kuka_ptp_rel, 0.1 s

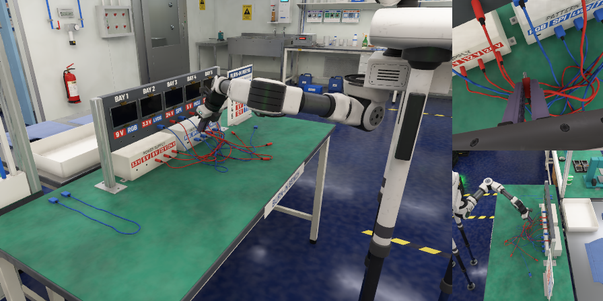R joints -57 104 94 107 -82 -58 -43, 835 1 144, 50 -12 -86, -23 -97 0, 10. Torso joints 610. Base. Camera 165 1074 587, 42 -82 -39, -89 -46 -1

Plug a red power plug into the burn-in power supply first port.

PTP_REL {A1 -1.84, A2 -0.40, A3 0.22, A4 -0.95, A5 -0.30, A6 0.29, A7 2.08}
GRIP(0.0)
SET_torso({t1 1.1})
